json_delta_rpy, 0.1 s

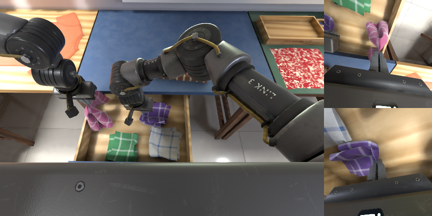R 452 82 700, 19 -11 -98, 12 99 -9, 3. L 419 278 845, 19 7 -98, 0 100 7, 2. Base. Head 0 62. Camera 115 0 1358, 47 0 -88, 0 -100 0

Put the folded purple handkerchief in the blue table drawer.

{"right": {"position": {"x": -0.1, "y": -0.1, "z": -0.3}, "grip": 0.05}, "left": {"grip": 0.03}}
